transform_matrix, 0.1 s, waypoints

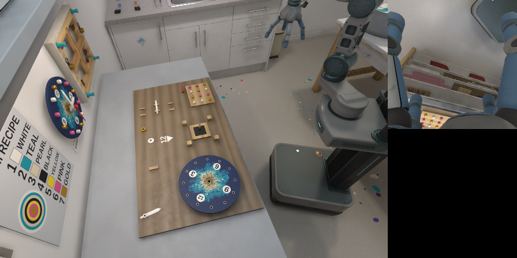R 385 -310 242, 0 0 -100, 0 100 0, 160, tips 0 -93 158, 93 0 158, 0 93 158, -93 0 158. Base. Camera 599 878 839, 18 -61 -77, -98 -21 -6
matrix: -1.000 0.000 0.000 0.385 0.000 1.000 0.000 -0.310 0.000 0.000 -1.000 0.242; gripper: 0.160; thumb: 0.000 -0.093 0.158; index: 0.093 0.000 0.158; middle: 0.000 0.093 0.158; ring: -0.093 0.000 0.158
base: 0.000 0.000 0.000

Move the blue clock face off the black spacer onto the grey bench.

matrix: -1.000 0.000 0.000 0.392 0.000 1.000 0.000 -0.294 0.000 0.000 -1.000 0.239; gripper: 0.150; thumb: 0.000 -0.083 0.158; index: 0.083 0.000 0.158; middle: 0.000 0.083 0.158; ring: -0.083 0.000 0.158
